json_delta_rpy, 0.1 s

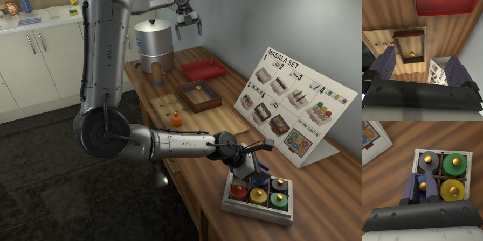R 350 -388 88, 74 -16 -65, -22 -98 0, 15. L 277 356 269, 12 -12 -99, 99 3 12, 94. Base. Camera 61 -848 689, 9 79 -61, 98 -16 -6

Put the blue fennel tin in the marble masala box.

{"right": {"position": {"x": 0.0, "y": 0.0, "z": -2.5}, "grip": 0.00}}
